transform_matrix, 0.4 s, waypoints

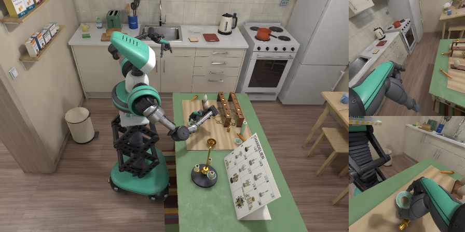R 404 -101 49, -40 -10 -91, -23 97 -1, 33, tips 15 14 124, 15 80 125, 6 44 74, -10 40 66, -21 39 59. L 325 404 381, 13 -23 -97, -86 -51 1, 71, tips 15 12 123, 15 -104 124, 6 -44 74, -10 -40 66, -21 -39 59. Base. Camera -110 -1261 1278, 22 70 -68, 96 -27 4
right matrix: -0.890 -0.226 -0.396 0.404 -0.203 0.974 -0.100 -0.101 0.409 -0.009 -0.913 0.049; gripper: 0.033; thumb: 0.015 0.014 0.124; index: 0.015 0.080 0.125; middle: 0.006 0.044 0.074; ring: -0.010 0.040 0.066; little: -0.021 0.039 0.059
left matrix: 0.497 -0.858 0.129 0.325 -0.828 -0.513 -0.227 0.404 0.261 0.006 -0.965 0.381; gripper: 0.071; thumb: 0.015 0.012 0.123; index: 0.015 -0.104 0.124; middle: 0.006 -0.044 0.074; ring: -0.010 -0.040 0.066; little: -0.021 -0.039 0.059
base: 0.000 0.000 0.000

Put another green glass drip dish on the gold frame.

right matrix: -0.879 -0.274 -0.391 0.410 -0.247 0.962 -0.119 -0.101 0.408 -0.008 -0.913 0.063; gripper: 0.032; thumb: 0.015 0.015 0.124; index: 0.015 0.080 0.126; middle: 0.006 0.044 0.075
left matrix: 0.497 -0.858 0.129 0.325 -0.827 -0.513 -0.228 0.404 0.261 0.007 -0.965 0.381; index: 0.015 -0.106 0.124
